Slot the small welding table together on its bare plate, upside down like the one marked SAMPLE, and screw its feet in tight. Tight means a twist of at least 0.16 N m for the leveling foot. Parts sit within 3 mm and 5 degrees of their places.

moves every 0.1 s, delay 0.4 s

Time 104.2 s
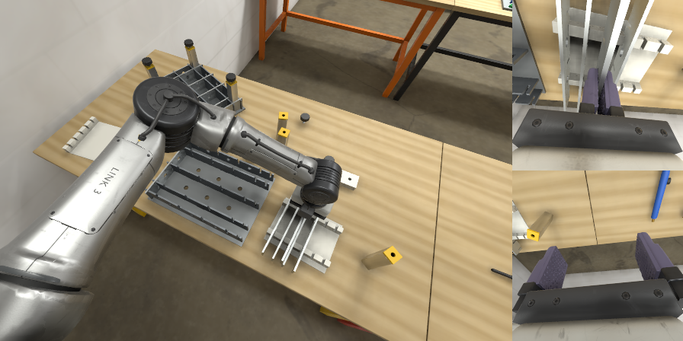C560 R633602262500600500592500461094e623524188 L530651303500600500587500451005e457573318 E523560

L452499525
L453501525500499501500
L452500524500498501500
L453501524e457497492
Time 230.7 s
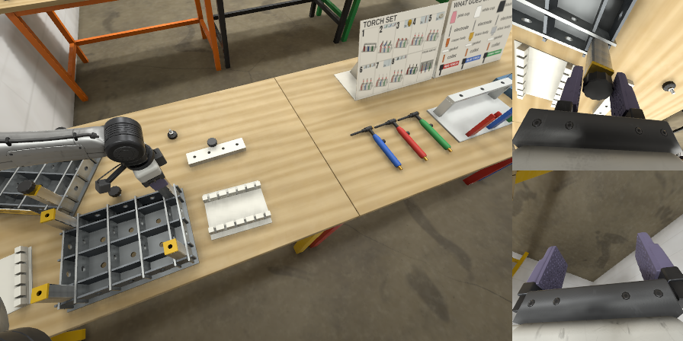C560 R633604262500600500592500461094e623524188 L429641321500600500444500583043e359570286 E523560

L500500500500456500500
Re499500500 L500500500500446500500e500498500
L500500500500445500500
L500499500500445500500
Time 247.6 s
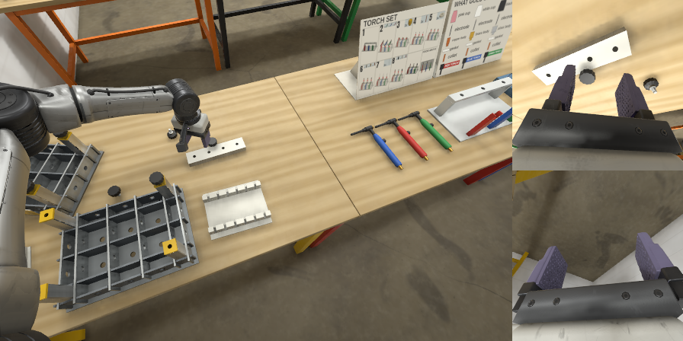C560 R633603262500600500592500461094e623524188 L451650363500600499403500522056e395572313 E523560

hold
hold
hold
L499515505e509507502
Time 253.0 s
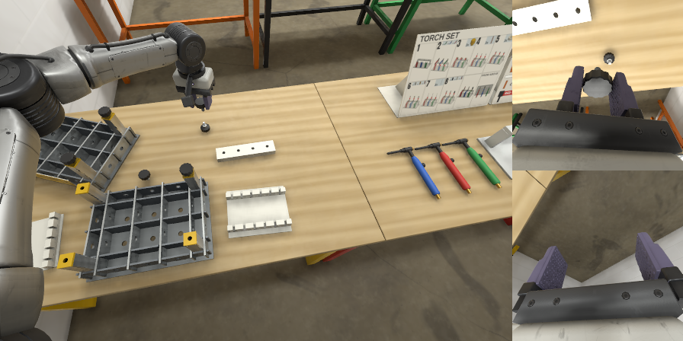C560 R633603262500600500592500461094e622524188 L457623377500600500401500517037e403562316 E523560

B503491579
B502491576
B502491572
B501492566
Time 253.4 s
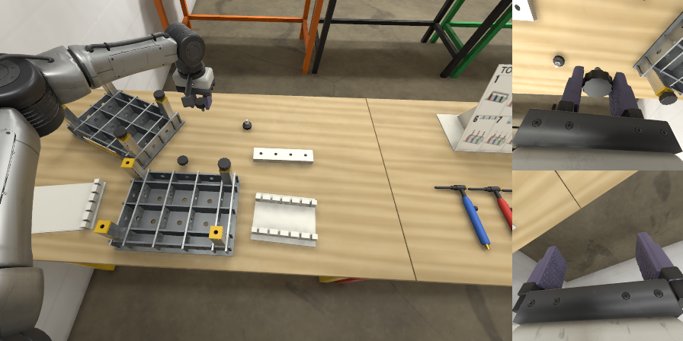C560 R633603262500600500592500461094e623524188 L457623377500600500401500517037e403562316 E523560

B501493560
B501494552
B500495543
B499497533
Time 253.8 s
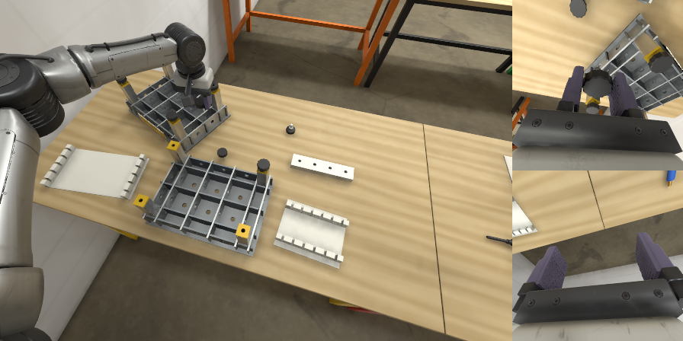C560 R633603262500600500592500461094e623524188 L457623377500600500401500517037e403562316 E523560

B500498522
B500499511
hold
hold
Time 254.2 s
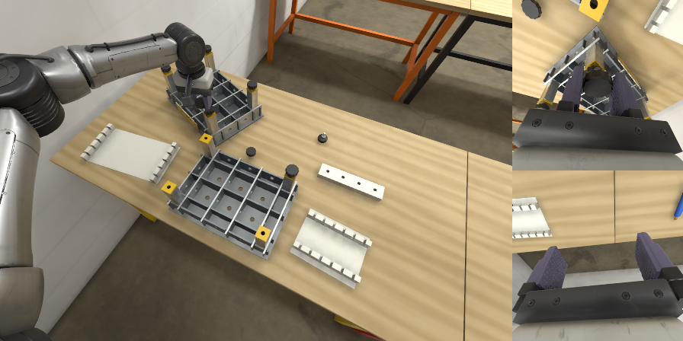C560 R633603262500600500592500461094e623524188 L457623377500600500401500517037e403562316 E523560

hold
hold
hold
hold
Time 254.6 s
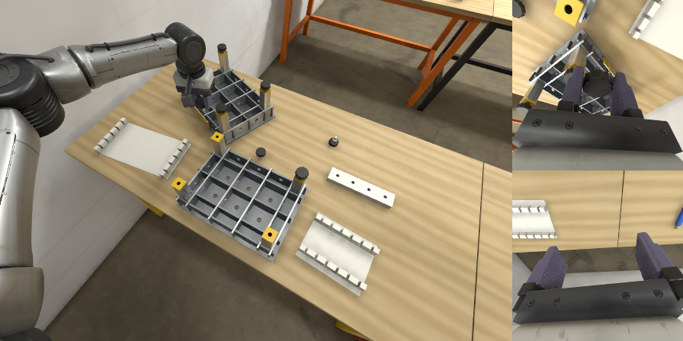C560 R633603262500600500592500461094e623524188 L457623377500600500401500517037e403562316 E523560

L498501492500494500500
L496501484500488500500
L494502477500485500500
L494502475500483500500
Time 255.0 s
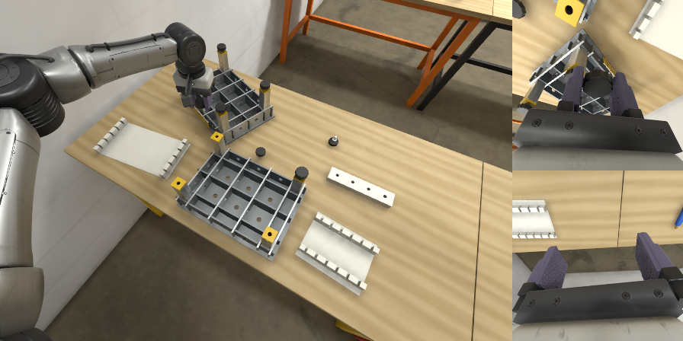C560 R633603262500600500592500461094e623524188 L457623377500600500401500517037e403562316 E523560

L494502474500482500500
L494502474499482500500
L494503474499482500500e483495491
L494502474500482500500e485496492
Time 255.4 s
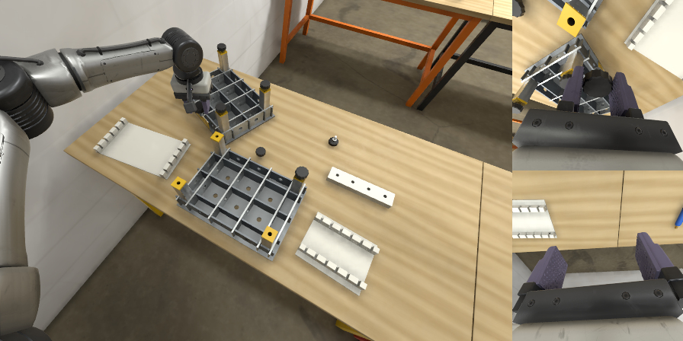C560 R633603262500600500592500461094e623524188 L455623371500600500400500502037e398562314 E523560

L494501475500482500500
L494502475499482500500
L494502475500482500500
L494502474500482500500
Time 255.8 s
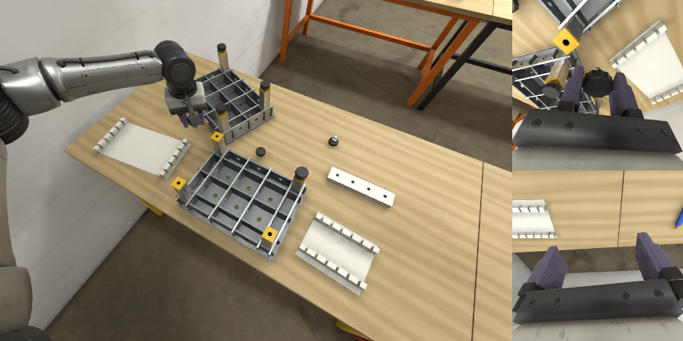C560 R633603262500600500592500461094e623524188 L453625359500600500403500475037e390561311 E523560

L494502474500482500500
L494503475499482500500
L494502475499482500500
L494502474500482500500e487498490
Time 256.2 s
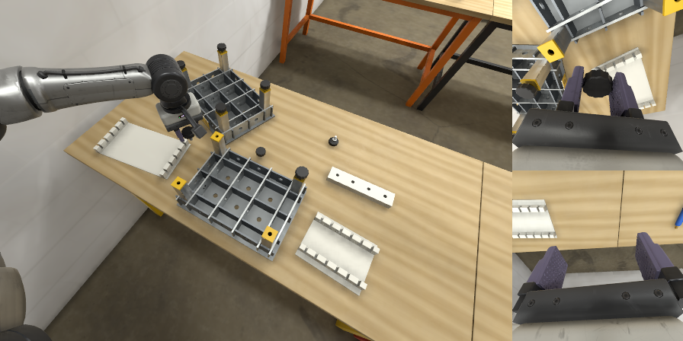C560 R633603262500600500592500461094e623524188 L450625348500600500413500450037e383561306 E523560

L494502474500482500500
L494503474500482500500
L494503474500482500500
L494502475499483500500
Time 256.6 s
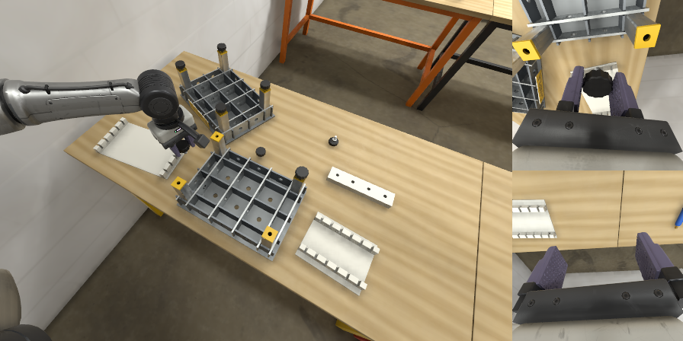C560 R633603262500600500592500461094e623524188 L448626337500600500430500429037e376562302 E523560

L495501480499486500500
L497501485500489500500
L499501492500494500500
hold
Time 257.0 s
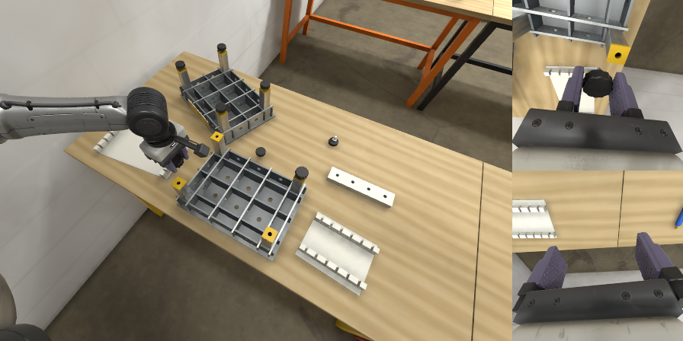C560 R633603262500600500592500461094e623524188 L445627326500600501452500412037e371563298 E523560

L500500500
hold
hold
L499508499
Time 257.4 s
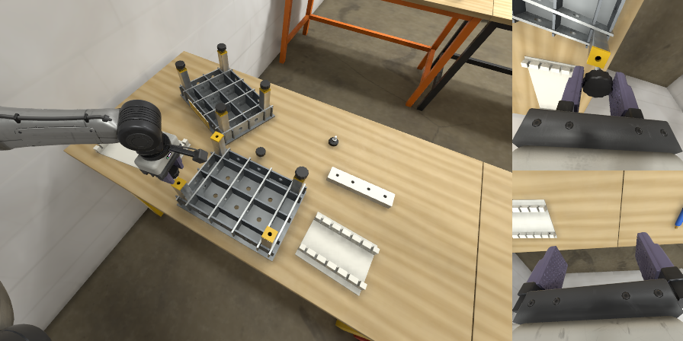C560 R633603262500600500592500461094e623524188 L443628319500600500467500406037e368564295 E523560

L499516499
L500516499
L500512500
L500510501
L500508500
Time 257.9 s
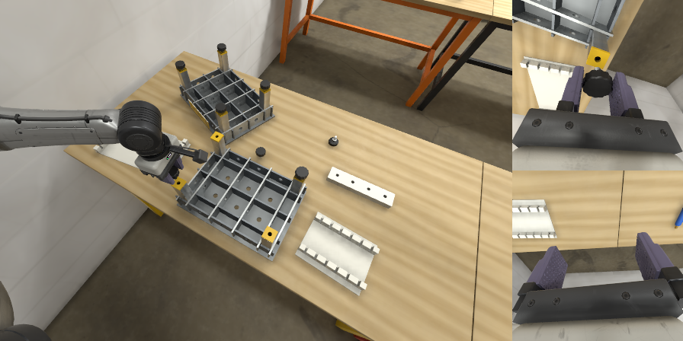C560 R633603262500600500592500461094e623524188 L443629319500600500467500406037e368564295 E523560

L500506500
L500505500
L500505500
L500505500
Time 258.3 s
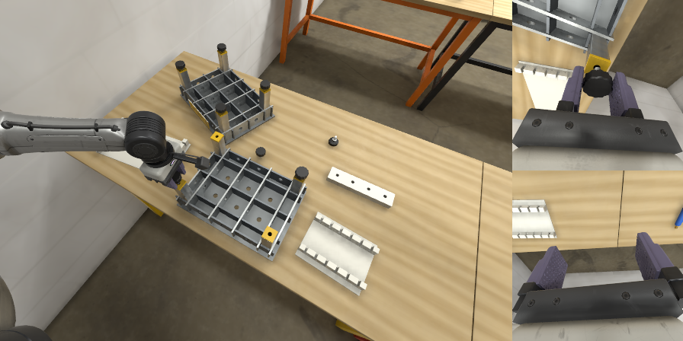C560 R633603262500600500592500461094e623524188 L443635319500600500467500406037e368566296 E523560

hold
hold
hold
L500501500500522500500e502498501
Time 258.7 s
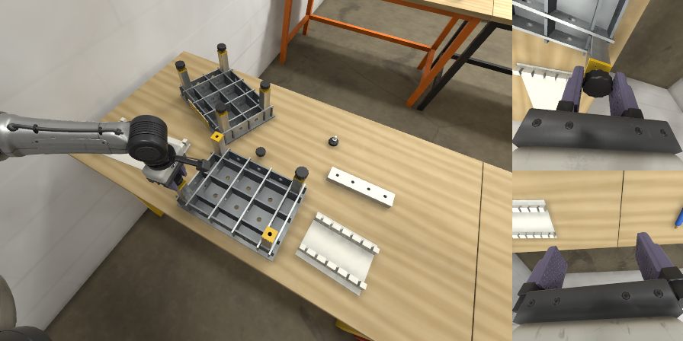C560 R633603262500600500592500461094e623524188 L443638319500600500467500406037e369567296 E523560

L500501500500544500500
L500501500500553500500
L500501499500553500500e500497500
L499501499500554500500
